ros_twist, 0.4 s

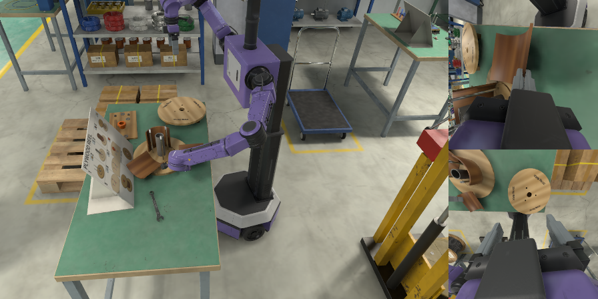R 403 -135 1296, 0 0 -100, 0 -100 0, 94. L 433 278 908, -36 -64 -68, 9 70 -71, 5. Base. Camera 656 1408 1981, -25 -71 -66, -95 30 3

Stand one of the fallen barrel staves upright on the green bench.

right_twist: {linear: {x: 0.000, y: 0.000, z: 0.000}, angular: {x: 0.00, y: 0.00, z: 0.00}}
right_gripper: {position: 0.094}
left_twist: {linear: {x: 0.021, y: 0.106, z: 0.110}, angular: {x: 0.24, y: -0.66, z: 0.54}}
left_gripper: {position: 0.000}
cmd_vel: {linear: {x: 0.000, y: 0.000}, angular: {z: 0.000}}
